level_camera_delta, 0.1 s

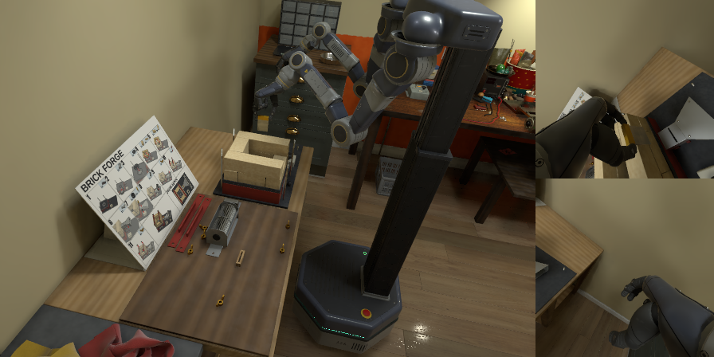R 140 569 1567, 0 100 0, -98 0 21, 64, tips 15 7 125, 24 86 125, 6 86 125, -10 40 66, -21 39 59. L 31 605 1216, -3 97 -25, 99 0 -14, 22, tips 15 -21 125, 15 -72 125, 6 -45 63, -10 -42 56, -22 -41 51. Base. Camera 832, 5 59 80, 100 -8 0

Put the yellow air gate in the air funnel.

R500500500500500500501t500500500i500500500m500500500r500500500l500500499 L502547517501506500485t500487497i502512497m500500500r500500500l500500500 B500500500
